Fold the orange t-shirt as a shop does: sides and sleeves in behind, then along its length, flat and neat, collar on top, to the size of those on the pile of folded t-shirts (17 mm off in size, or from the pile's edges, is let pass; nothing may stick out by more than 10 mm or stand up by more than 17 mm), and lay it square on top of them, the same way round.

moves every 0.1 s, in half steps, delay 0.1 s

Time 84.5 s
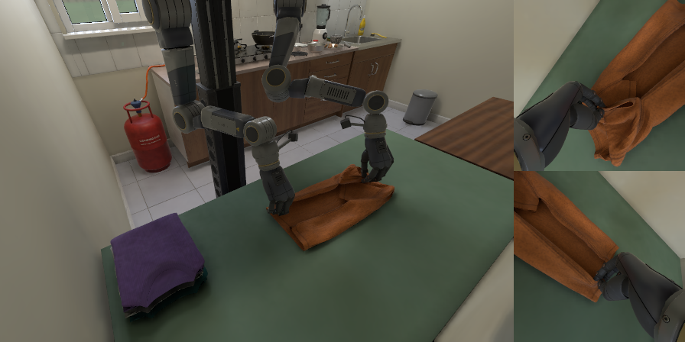C538 R516631375489598516555519419000t510553618i521555624m503561626r488552622l472555609e443584435 L588626402493597523472476593000t517449620i522439626m504445623r487447622l472445610e516562445

R504510496501500501500 L508526488501508501500
R503506497501500501500 L506522490500506500500
R501504499 L504518493
R500504500 L503512497503502500500
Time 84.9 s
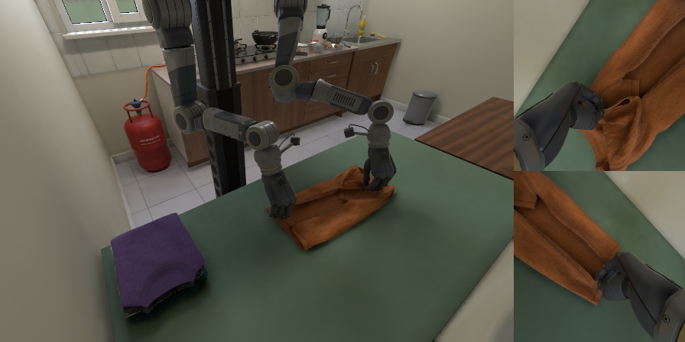C538 R516633374488598518554521419000t510553618i521555624m503561626r488552622l472555609e445584433 L590632399493597525477474594000t517449620i522439626m504444623r487447622l472445610e522562444

hold
hold
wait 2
L500498500
L501494499501500501500
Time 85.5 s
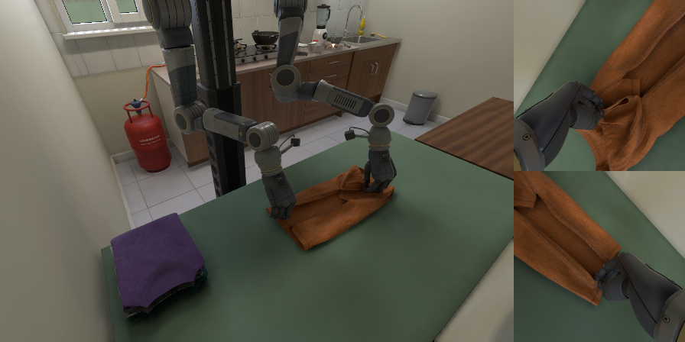C538 R516633374488598518554521419000t510553618i521555624m503561626r488552622l472555609e445584433 L590633399493596526477473594000t517449620i522439626m504445623r487447622l472445610e523562444

L503490497503500500500
L504490496504500501500
L504490493506500502500
L506490490507500501500
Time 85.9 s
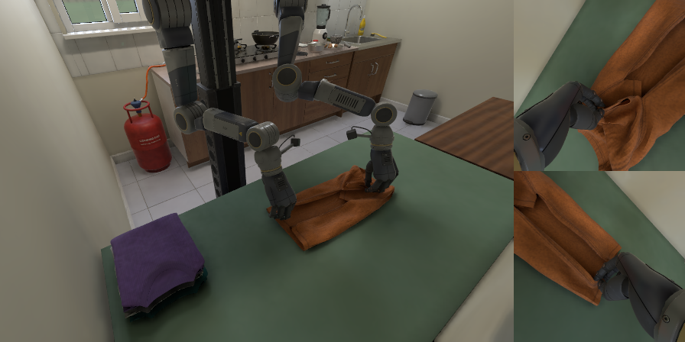C538 R516633374488598518554521419000t510553618i521555624m503561626r488552622l472555609e445584433 L591631398493596528477471593000t517449620i522439626m504445623r487447622l472445610e525561443

L506492490507500501500
L506496490507500501500e520482483
L506498487507500501500
L506500487507500501500
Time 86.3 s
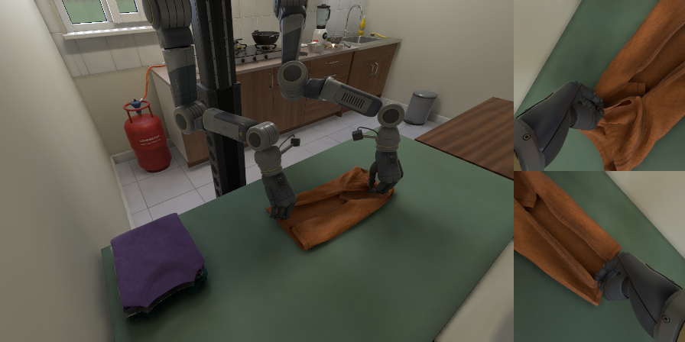C538 R516633374488598518554521419000t510553618i521555624m503561626r488552622l472555609e445584433 L593630396492594534478465591000t517449620i522439626m504445623r487447622l472445610e529557440

L505500488504500501500
L505502491504500501500
L502502494
L501500496503500500500
